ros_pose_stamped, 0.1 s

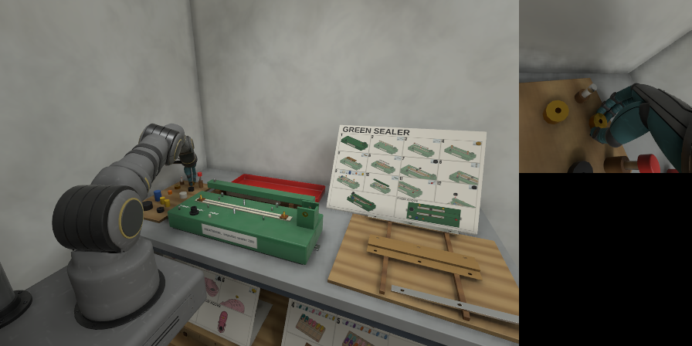R 637 329 23, 0 0 -100, 87 49 0, 18, tips 13 24 104, 20 55 105, 5 53 105. Base. Camera -162 -403 437, 84 43 -34, 44 -90 -3
pose: {position: {x: 0.6371, y: 0.3292, z: 0.0225}, orientation: {x: 0.505, y: 0.863, z: 0.001, w: 0.002}}
gripper: {position: 0.0175}
thumb: {thumb_x: 0.0128, thumb_y: 0.0239, thumb_z: 0.1040}
index: {index_x: 0.0199, index_y: 0.0551, index_z: 0.1051}
middle: {middle_x: 0.0053, middle_y: 0.0531, middle_z: 0.1047}
base: {forward: 0.0000, left: 0.0000, turn_left: 0.000}

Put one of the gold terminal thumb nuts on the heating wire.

pose: {position: {x: 0.6361, y: 0.3278, z: 0.0377}, orientation: {x: 0.503, y: 0.864, z: 0.001, w: 0.002}}
gripper: {position: 0.0025}
thumb: {thumb_x: 0.0137, thumb_y: 0.0336, thumb_z: 0.1014}
index: {index_x: 0.0190, index_y: 0.0502, index_z: 0.1040}
middle: {middle_x: 0.0053, middle_y: 0.0486, middle_z: 0.1037}
